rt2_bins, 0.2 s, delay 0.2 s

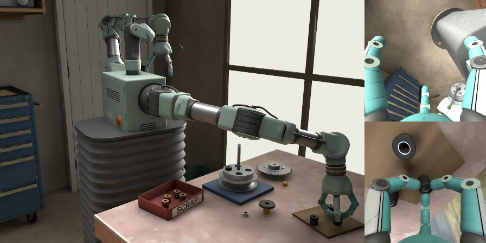R 395 -746 29, 1 -17 -99, 8 -98 17, 20, tips 0 -18 132, 16 9 131, -16 9 131. L 291 248 398, 0 0 -100, 0 -100 0, 142, tips 0 82 147, 71 -41 147, -71 -41 147. Base. Camera -576 -1396 636, 50 83 -26, 86 -51 0

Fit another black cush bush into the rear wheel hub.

0 127 131 136 128 128 126 247 128 128 128 128 128 128 128 128 128 128 128 128 128 128 128 0 128 128 128 128 128 128 128 128 128 128 128 128
